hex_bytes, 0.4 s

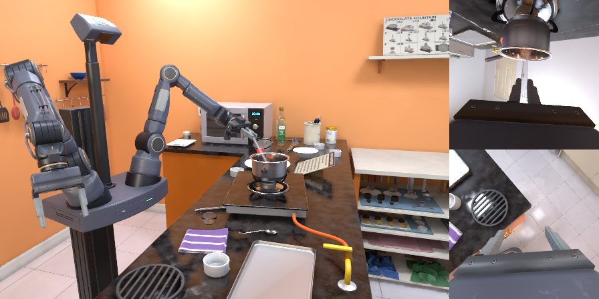R -411 359 770, 25 91 -34, -80 0 -60, 88. L 123 296 1459, 63 35 -70, 74 0 67, 12. Base. Camera 1430, 0 24 97, 100 1 0

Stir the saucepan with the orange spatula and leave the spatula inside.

7FF7FC7FD80080080033090A80C7927F4686804FFF800800800
